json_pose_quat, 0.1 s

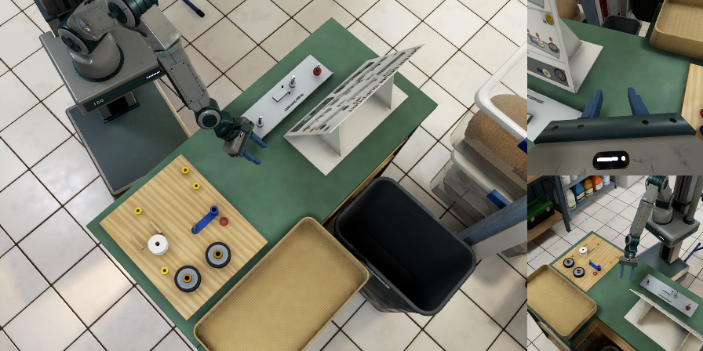R 617 270 99, 55 44 -71, 63 -78 0, 46. Base. Camera 1082 -72 1486, -27 21 -94, 53 84 4
{"arm": {"position": [0.617, 0.270, 0.099], "rotation": [0.127, -0.872, -0.307, -0.360], "gripper": 0.046}, "base": [0.000, 0.000, 0.000]}

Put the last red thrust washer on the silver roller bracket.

{"arm": {"position": [0.644, 0.220, 0.099], "rotation": [0.108, -0.885, -0.261, -0.370]}}
